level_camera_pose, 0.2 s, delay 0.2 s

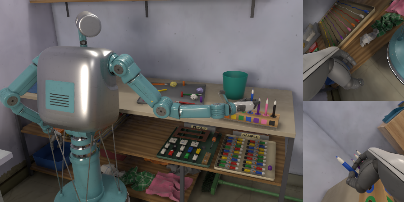R 507 579 1374, 62 2 79, 79 -4 -62, 0, tips 18 35 106, 19 55 108, 6 45 63. L -676 978 1634, -10 97 -24, -39 -26 -89, 46, tips 15 -16 124, 21 -77 125, 4 -77 125. Base. Camera 1456, -1 38 93, 100 4 0
R627645594562502579579496438000t500500500i500500500m500500500 L331744659490597476461474411046t500500500i500500500m500500500 B500500500

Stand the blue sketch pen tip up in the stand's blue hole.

R626645593562499579578495438000t500511495i502486490
